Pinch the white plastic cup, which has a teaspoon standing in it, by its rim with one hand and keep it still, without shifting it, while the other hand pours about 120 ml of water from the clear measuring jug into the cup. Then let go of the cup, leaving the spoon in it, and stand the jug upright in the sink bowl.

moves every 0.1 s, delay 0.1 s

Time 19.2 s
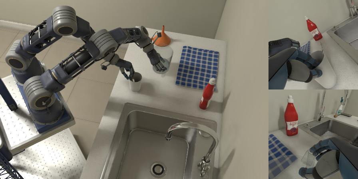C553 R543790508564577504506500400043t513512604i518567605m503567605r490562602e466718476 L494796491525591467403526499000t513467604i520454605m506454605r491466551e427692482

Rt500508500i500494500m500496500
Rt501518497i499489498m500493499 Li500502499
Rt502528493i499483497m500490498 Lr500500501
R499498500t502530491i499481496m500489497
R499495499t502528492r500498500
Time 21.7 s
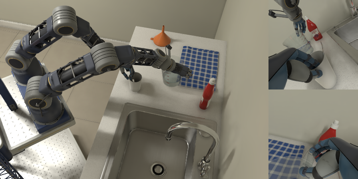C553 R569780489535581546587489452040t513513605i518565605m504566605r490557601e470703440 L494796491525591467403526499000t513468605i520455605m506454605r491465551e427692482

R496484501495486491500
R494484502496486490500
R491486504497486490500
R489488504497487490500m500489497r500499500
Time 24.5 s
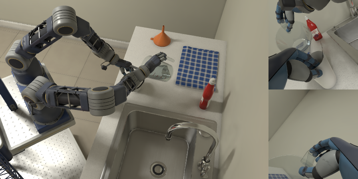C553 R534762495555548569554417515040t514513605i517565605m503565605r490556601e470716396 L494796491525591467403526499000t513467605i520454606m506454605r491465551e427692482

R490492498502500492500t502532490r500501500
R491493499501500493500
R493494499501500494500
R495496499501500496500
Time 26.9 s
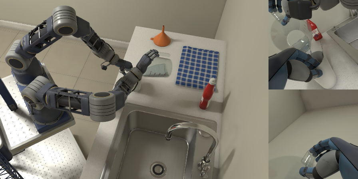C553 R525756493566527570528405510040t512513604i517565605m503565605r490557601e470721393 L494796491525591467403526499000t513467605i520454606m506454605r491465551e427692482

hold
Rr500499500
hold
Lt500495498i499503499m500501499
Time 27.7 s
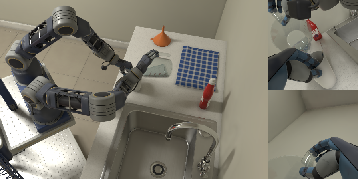C553 R526756493565528570530405510040t512513604i517565605m503565605r490556601e470721393 L494796491525591467403526499000t513467604i520454606m506454605r491465551e427692482

R512506502498500511500
R515508503497500514500
R517510503497499516500
R519510503497500518500r500499500
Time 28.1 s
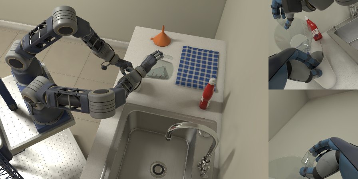C553 R531760494559541569546412513040t512513604i517565605m503565605r490557601e470718395 L494796491525591467403526499000t513467604i520454606m506454605r491465551e427692482

R519510503497500518500
R519508504496500518500
R520507504496500518500 Lm499502499
R521505504497500517500 Lr500500499
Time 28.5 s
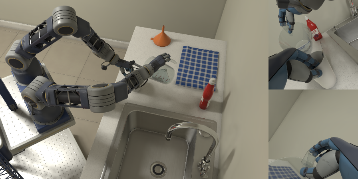C553 R540766496545559567568428518040t510513604i518565605m503566605r490556601e470714398 L494796491525591467403526499000t513467604i520454606m506454605r491465551e427692482

R522505503497500517500t505532490m501489497r500501500
R521504503496501517500
R519503504496501517500
R515502503497500514500
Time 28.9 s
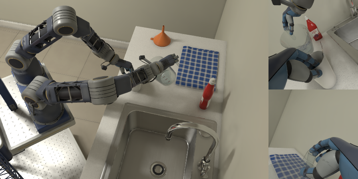C553 R549769498528572563583449521040t510513604i518565605m504566605r490557601e470710405 L494796491525591467404526499000t513467604i520454606m505454605r491465550e427692482

R511501501498500510500
R505500500499500506500t506532490r500499500
hold
hold
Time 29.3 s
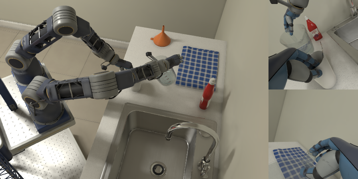C553 R553770499518576562589461522040t511513604i518565605m504566605r490556601e471709410 L494796491525591467403526499000t513467604i520454606m505454605r491465550e427692482

hold
hold
R499499500t506532490m500489497r500501500
hold
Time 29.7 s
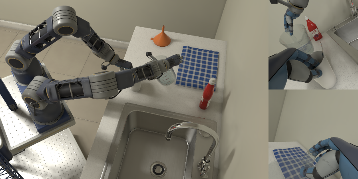C553 R553770499518576562589461522040t511513604i518565605m504566605r490556601e471709410 L494796491525591467403526499000t513467604i520454606m505454605r491465550e427692482

hold
hold
R497499488500503503500 Lt500498499i500501499m500501500
R496500474500506507500t506532490r500499500 Lt501500500i500501500m500501500
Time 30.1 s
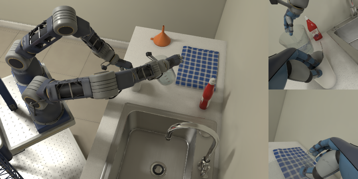C553 R553771498518577562589461522040t512513604i518565605m504566605r490557601e471709410 L495796491525591467403526499000t513467604i520454606m505454605r491465550e427692482

R494501461500509510500 Lt500502500i500498500m500498500
R493502454501511511500 L499498500t500504500i500496500m500495500
R492502451501512512500 L498494500t500508500i501489500m500491500r500500501
R491503449501513512500 L498489500i500492500r500501503
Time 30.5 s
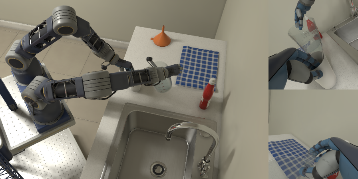C553 R551772481516578560596474508040t513513604i518565605m504566605r490556601e466703406 L495796491525591467404526499007t513470604i520451605m505451605r491465550e427692482

R489502449501512511500r500501500 L497480500t500505500r500501504
R486503449501511510500 L495472500r500501504
R483503450501510508500 L492465500
R481504450501510507500 L490460500
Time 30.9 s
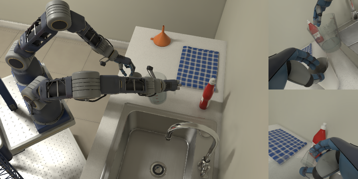C553 R546774460515580559599489491040t512513604i518565605m504566605r490557601e458696399 L493787491525591467404526499019t513476604i520445605m505445605r491466554e421686483

R480504451501510506500 L485456500e462472504
R479504451501510506500 L481455500e457472504
R480504452501510506500m500489497r500499500 L478455499
R482507453501510506500 L478455501
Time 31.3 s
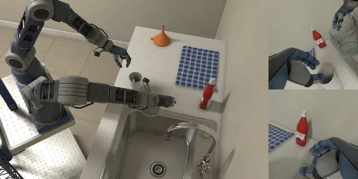C553 R538777438517580557597497476040t512513604i518565605m504566605r490557601e448692390 L487769490525591467404526499019t513477604i520445605m505445605r491466555e405674485

R486514458501509505500 L480462501
R491521463500507504500 L485471500
R495531474500505502500 L491484500
R498538484500503501500t507532490r500501500 L496494500
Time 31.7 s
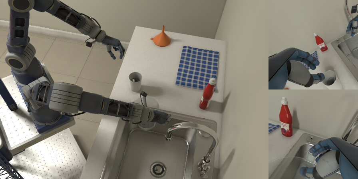C553 R534786420519581556593503464040t512513604i518565605m504566605r490556601e444695381 L480754491525591467404526499019t513477604i520445605m505445605r491466555e386665489

R499544492
R499545497
R499546500
R499545501
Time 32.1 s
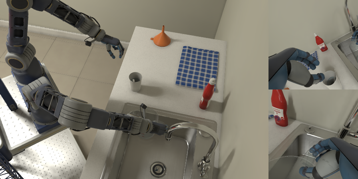C553 R534804418520581556593503463040t513513604i518565605m504566605r490557601e449706376 L480754491525591467404526499019t513477604i520445605m505445605r491466555e386665489

R499542500i499481496r500499500e513540488
R499537499e510537489
R498531499e508530493
R498525500
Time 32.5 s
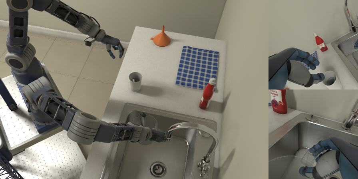C553 R534822418520581556593503463040t513513604i518565605m504566605r490556601e455722371 L480754490525591467404526499019t513477604i520445605m505445605r491466555e386665489

R499518500
R499512500r500501500
R499506500
R498501500501500501500
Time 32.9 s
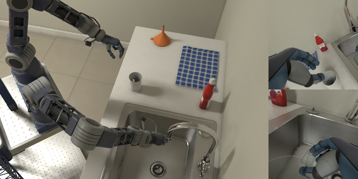C553 R534830418520581555593503463040t513513604i518565605m504566605r490557601e457731370 L480754491525591467403526499019t513477604i520445605m505445605r491466555e386665489

hold
hold
Rt505532490r500499500
hold
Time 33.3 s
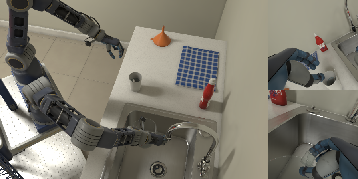C553 R534830418520581556593503463040t513513604i518565605m504566605r490557601e457731369 L480754491525591467404526499019t513477604i520445605m505445605r491466555e386665489

R499497500
hold
hold
Rr500501500
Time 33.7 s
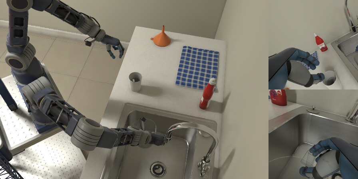C553 R534830418519581556593504463040t513513604i518565605m504566605r490556601e457731369 L480754491525591467404526499019t513477604i520445605m505445605r491466555e386665489

R499498500
hold
R499499500
R499500500
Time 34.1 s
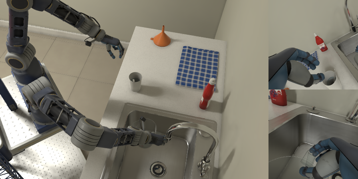C553 R534830418519581556593504463040t513513604i518565605m504566605r490557601e457731369 L480754491525591467404526499019t513477604i520445605m505445605r491466555e386665489

R499502500r500499500
R499502500
R499502500
R499502500
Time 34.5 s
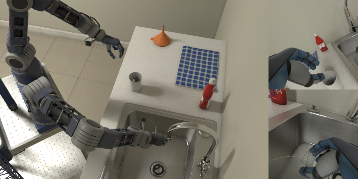C553 R534831419519581556593504463040t513513604i518565605m504566605r490556601e457733369 L480754491525591467404526499019t513477604i520445605m505445605r491466555e386665489

R498502500
R499503500r500501500
R499504500
R499498500
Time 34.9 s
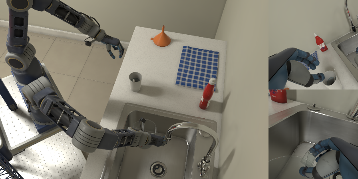C553 R534833419520581556593503463040t513513604i518565605m504566605r490557601e457734369 L480754491525591467404526499019t513477604i520445605m505445605r491466555e386665489

hold
hold
Rr500499500
hold
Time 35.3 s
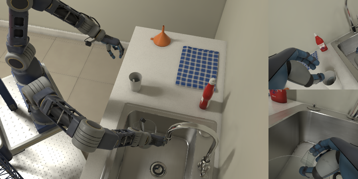C553 R534833419519581556593504463040t513513604i518565605m504566605r490557601e457734369 L480754491525591467403526499019t513477604i520445605m505445605r491466555e386665489

hold
R499499500500500500500t504528493i499482497m500490498
Rt502513498i500492499m500495499
Rt500499500i500501500m500501500r500501500
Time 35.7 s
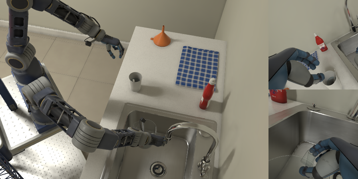C553 R534833419520581556593503463040t513513604i517566606m503566605r490556601e458734369 L480754491525591467404526499019t513477604i520445605m505445605r491466555e386665489

R499499500500500500500t500498500i500503500m500503500r500503500
Rt500496500i500504500m500504500r500505500
Rt500487499i500513500m500512500r500518501
Rt500486499i500511500r500518501
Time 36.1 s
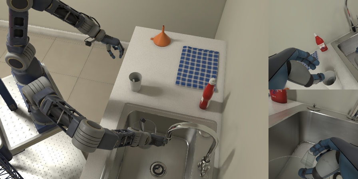C553 R534833419520581556593503463048t513509605i518570606m503570605r490561602e457734369 L480754491525591467404526499019t513477604i520445605m505445605r491466555e386665489

Rt500492500i500506500m500507500r500514500
Rt500499500r500507499
hold
hold
